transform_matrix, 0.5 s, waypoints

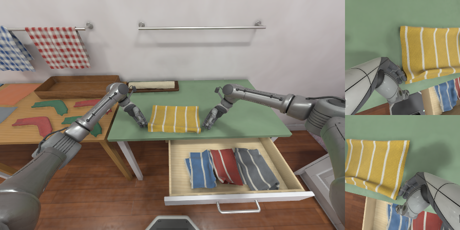R 612 -193 853, -67 58 -47, 57 0 -82, 26, tips 15 30 134, 25 72 135, 7 72 135, -12 72 131. L 624 164 852, -67 -57 -47, -57 0 82, 26, tips 15 -30 134, 25 -72 135, 6 -72 135, -11 -72 132. Base. Head 0 46. Camera 137 0 1426, 69 0 -72, 0 -100 0
right matrix: 0.475 0.570 -0.670 0.612 0.817 -0.003 0.576 -0.193 0.327 -0.821 -0.467 0.853; gripper: 0.026; thumb: 0.015 0.030 0.134; index: 0.025 0.072 0.135; middle: 0.007 0.072 0.135; ring: -0.012 0.072 0.131
left matrix: 0.470 -0.571 -0.673 0.624 -0.822 -0.005 -0.570 0.164 0.322 0.821 -0.471 0.852; gripper: 0.026; thumb: 0.015 -0.030 0.134; index: 0.025 -0.072 0.135; middle: 0.006 -0.072 0.135; ring: -0.011 -0.072 0.132
base: 0.000 0.000 0.000
head: 0.000 0.799

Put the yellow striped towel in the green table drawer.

right matrix: 0.472 0.576 -0.667 0.612 0.817 -0.003 0.576 -0.197 0.331 -0.817 -0.472 0.853; gripper: 0.027; index: 0.025 0.073 0.135; middle: 0.006 0.073 0.135; ring: -0.012 0.073 0.131
left matrix: 0.469 -0.573 -0.672 0.624 -0.822 -0.005 -0.570 0.168 0.323 0.820 -0.473 0.852; thumb: 0.015 -0.029 0.134; index: 0.025 -0.071 0.135
